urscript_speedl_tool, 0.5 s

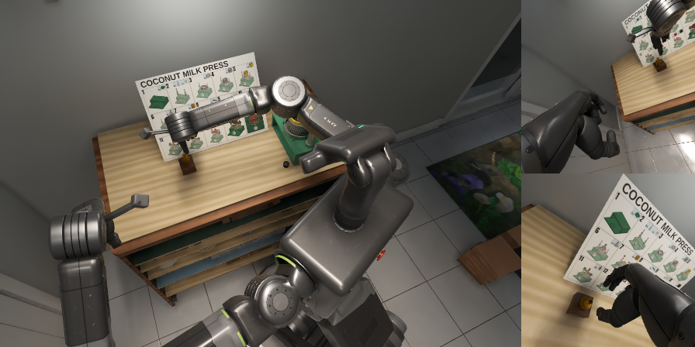R -243 838 676, 1 100 -1, -20 1 98, 41, tips 15 19 124, 24 75 126, 7 75 125, -10 40 66, -21 39 60. L -323 657 284, 0 100 0, 59 -1 -81, 21, tips 17 -22 107, 17 -72 108, 6 -43 74, -10 -40 66, -22 -39 60. Base. Camera 977, 1 83 55, 100 -1 0

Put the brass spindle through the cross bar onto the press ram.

speedl(in_tool([0.029, -0.008, 0.026, 0.00, 0.00, 0.00]), a=5) # right
rq_move(146) # right
set_thumb([0.000, 0.000, 0.000]) # right
set_index([0.000, 0.000, 0.000]) # right
set_middle([0.000, 0.000, 0.000]) # right
set_ring([0.000, 0.000, 0.000]) # right
set_little([0.000, 0.000, 0.000]) # right
speedl(in_tool([0.000, 0.000, 0.000, 0.00, 0.00, 0.00]), a=5) # left
rq_move(200) # left
set_thumb([0.000, 0.000, 0.000]) # left
set_index([0.000, 0.000, 0.000]) # left
set_middle([0.000, 0.000, 0.000]) # left
set_ring([0.000, 0.000, 0.000]) # left
set_little([0.000, 0.000, 0.000]) # left
set_base([0.000, 0.000, 0.000])
